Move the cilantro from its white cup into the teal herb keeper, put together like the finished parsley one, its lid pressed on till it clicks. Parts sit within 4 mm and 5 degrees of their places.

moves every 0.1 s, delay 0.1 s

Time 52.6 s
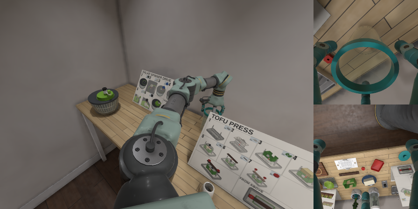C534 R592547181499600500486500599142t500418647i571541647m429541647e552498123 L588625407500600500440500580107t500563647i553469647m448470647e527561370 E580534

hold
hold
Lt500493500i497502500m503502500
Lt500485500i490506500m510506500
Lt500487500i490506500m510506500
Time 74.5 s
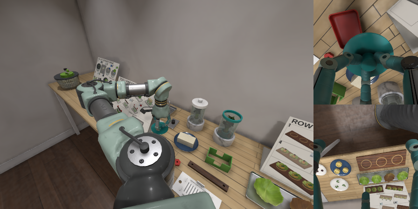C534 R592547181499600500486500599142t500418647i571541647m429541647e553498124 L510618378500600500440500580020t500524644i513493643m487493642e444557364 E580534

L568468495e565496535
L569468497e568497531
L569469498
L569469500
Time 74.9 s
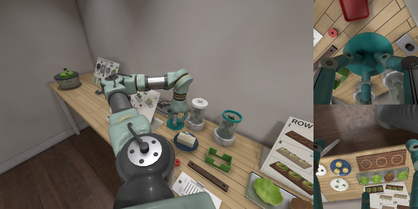C534 R592547181500600500486500599142t500418647i571541647m429541647e553498124 L531609377500600500440500580020t500524644i513493643m487493643e464556373 E580534

L569470501
L569471503
L570473504t500481490i481513487m521514485
L570474506
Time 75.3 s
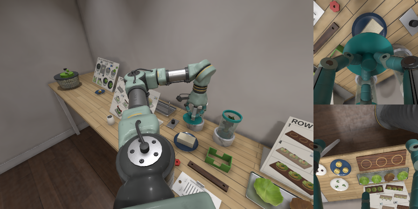C534 R592547181499600500486500599142t500418647i571541647m429541647e553498123 L553600377500600500440500580020t500524644i513493643m487493643e487554377 E580534

L571476508e577489498
L571478509e576485493
L571480511e575483488
L571484512e577485483
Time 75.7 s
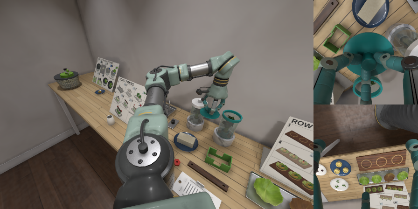C534 R592547181500600500486500599142t500418647i571541647m429541647e552498123 L575593380500600499440500580020t500524644i513493643m487493643e509550376 E580534

L570488514
L563494513
L551503511
L535506508
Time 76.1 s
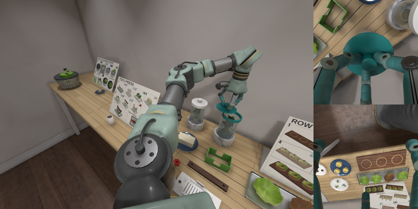C534 R592547181500600500486500599142t500418647i571541647m429541647e552498123 L596590384500600499440500580020t500524644i513493643m487493643e531547369 E580534

L519505504
hold
hold
hold
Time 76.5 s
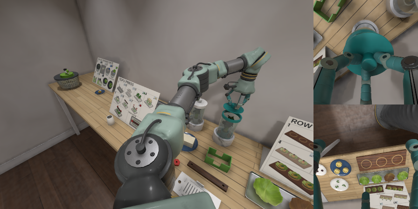C534 R591547181499600500486500599142t500418647i571541647m429541647e552498123 L603592385500600500440500580020t500524644i513493643m487493643e536547366 E580534

hold
hold
L501506495501500500500
L502513492
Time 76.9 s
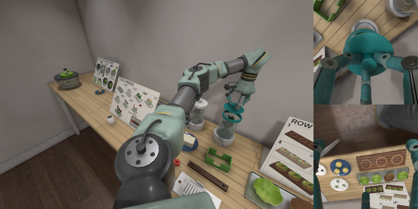C534 R592547181499600500486500599142t500418647i571541647m429541647e552498123 L603592385500600500440500580020t500524644i513493643m487493643e536547366 E580534

L502520492502500500500
L500523494
L499520497
L499516498
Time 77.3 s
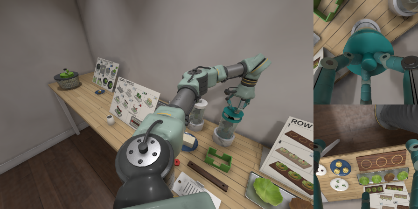C534 R592547181499600500486500599142t500418647i571541647m429541647e552498123 L604600384500600502440498580020t500524644i513493643m487493643e536551366 E580534

hold
hold
L499500498
hold
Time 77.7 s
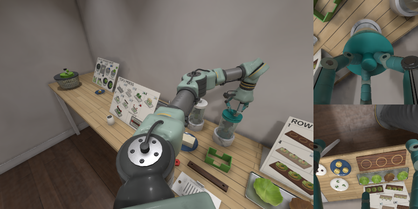C534 R592547181499600500486500599142t500418647i571541647m429541647e552498123 L604602384500600502440498580020t500524644i513493643m487493643e536553367 E580534

hold
hold
hold
L498498499
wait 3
L498500498
L498501498
L498503498
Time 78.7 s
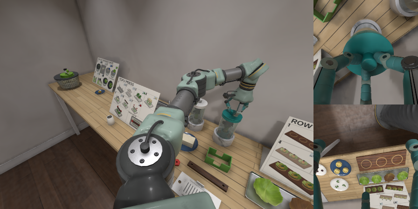C534 R592547181499600500486500599142t500418647i571541647m429541647e552498123 L604603383500600502440498580020t500524644i513493643m487493643e535553367 E580534

L499503499
L499505499i482513488m520515485
L499506499
L499507499
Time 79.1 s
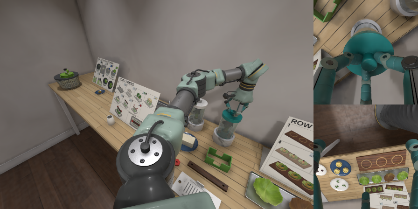C534 R592547181500600500486500599142t500418647i571541647m429541647e553498124 L604603384500600502440499580020t500524644i513494643m487494643e536553367 E580534

L498509499
L498510500
L498511500
L498512500
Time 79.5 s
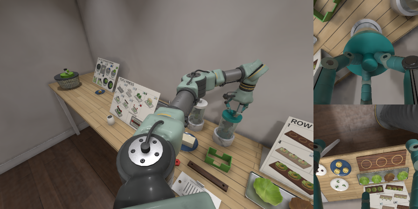C533 R592547181500600500486500599142t500418647i571541647m429541647e553498124 L605603384501600502440498580020t500525644i513494642m487494642e536554367 E580534

L498513500t500481492i479510486m522511486
L499499500
hold
hold
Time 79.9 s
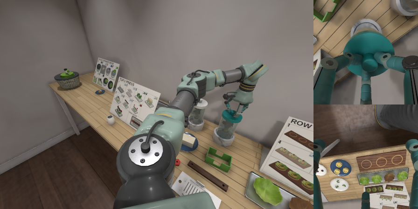C533 R592547181500600500486500599142t500418647i571541647m429541647e553498124 L605603384500600502440498580019t500525644i512493642m487493643e536553367 E580534

hold
hold
hold
L499498499
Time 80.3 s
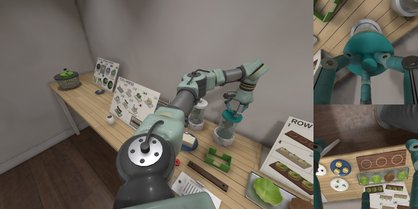C534 R592547181499600500486500599142t500418647i571541647m429541647e552498124 L604603384500600502440498580020t500524644i513493642m487493643e536553367 E580534

hold
hold
hold
hold
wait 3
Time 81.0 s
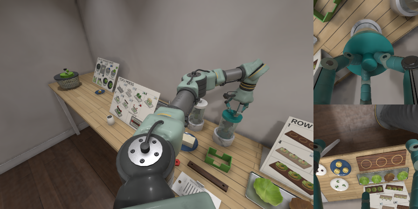C534 R592547181500600500486500599142t500418647i571541647m429541647e552498123 L604603383500600502440498580022t500525645i514493643m486493643e536553367 E580534

Lt500487494i485509490m516509490
Lt500496499i495503498m505503498
Lt500501500i501500500m499500500
Lt500502500i501499500m498499500
Lt500503500i502498500m498498500
Lt500504500i504497500m496497500
Lt500510501i514491502m487492502
Lt500507502i514492503m487492503
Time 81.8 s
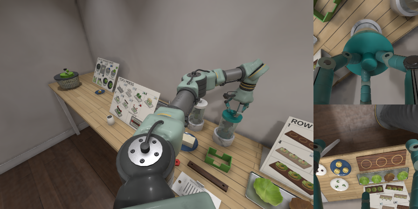C534 R592547181499600500486500599142t500418647i571541647m429541647e552498123 L604603383500600502440498580031t500530645i517490643m483490644e536553367 E580534

Lt500503501m489494502
Lt500500501i506497502m494497501
L498497499i505497502m496498501
L498489499i505497502
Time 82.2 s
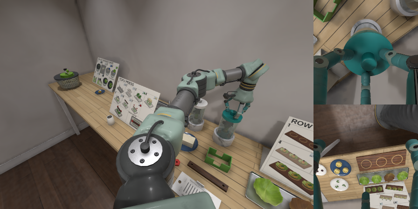C534 R592547181499600500486500599142t500418647i571541647m429541647e552498123 L604603383500600502440498580052t500535646i528484646m470483646e536553367 E580534

L497479498t500501500i506497501
L494468495i503499500
L489463490i500500499
L477463479499500500500i498501500
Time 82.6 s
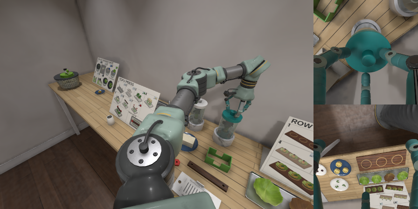C534 R592547181499600500486500599142t500418647i571541647m429541647e552498123 L603597383500600502440498580057t500536646i533481647m469482647e534549367 E580534

L466466469i498501500
L457469461
L453471458499500500500
L452471457498500500500
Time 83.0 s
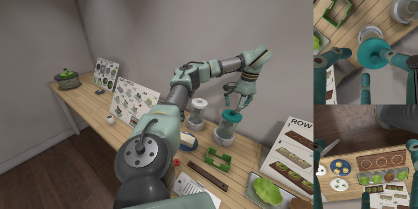C534 R591547181499600500486500599142t500418647i571541647m429541647e552498123 L594587375501600502440499580056t500536646i531482647m469482647e524546372 E580534

L455472459
L462474466
L472478474e483491503
L483485484e490491501
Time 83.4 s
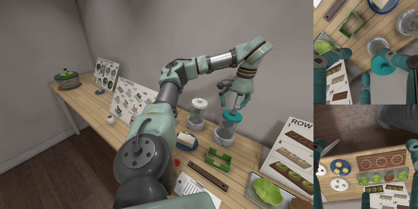C534 R592547181499600500486500599142t500418647i571541647m429541647e553498123 L581579363501600500440500580056t500536646i531482647m469482647e515544374 E580534

L491491491
hold
hold
hold
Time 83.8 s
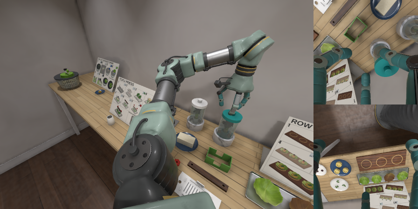C534 R592547181499600500486500599142t500418647i571541647m429541647e553498123 L578576361500600500440500580056t500536646i531482647m469482647e513543374 E580534

hold
hold
hold
hold
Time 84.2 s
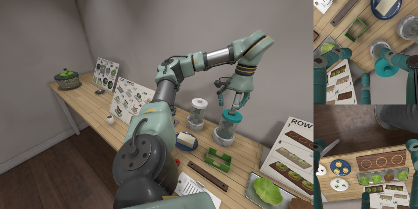C534 R592547181499600500486500599142t500418647i571541647m429541647e552498123 L578576361500600500440500580056t500536646i531482647m469482647e513543374 E580534

hold
hold
hold
hold
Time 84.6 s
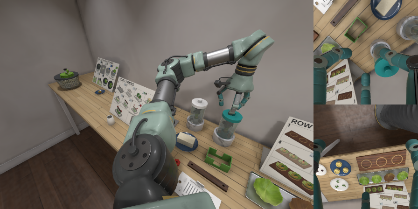C534 R592547181499600500486500599142t500418647i571541647m429541647e552498123 L578576361500600500440500580056t500536646i531482647m469482647e513543374 E580534

done
